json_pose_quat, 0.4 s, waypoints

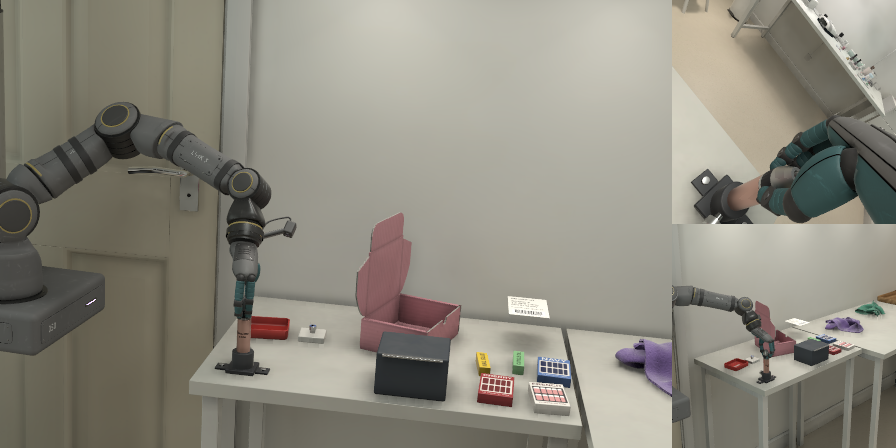R 550 -59 870, 0 0 -100, 20 -98 0, 16, tips 15 25 104, 18 53 105, 3 54 105. Camera 1025 -1621 1428, -20 95 -24, 97 22 6
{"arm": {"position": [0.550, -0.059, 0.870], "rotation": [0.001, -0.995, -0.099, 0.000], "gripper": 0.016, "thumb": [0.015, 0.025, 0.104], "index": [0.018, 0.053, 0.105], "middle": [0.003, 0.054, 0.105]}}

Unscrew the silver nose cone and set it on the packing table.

{"arm": {"position": [0.547, -0.060, 0.868], "rotation": [0.002, -0.843, -0.538, 0.002], "gripper": 0.001, "thumb": [0.015, 0.044, 0.098], "index": [0.018, 0.044, 0.101], "middle": [0.003, 0.048, 0.102]}}
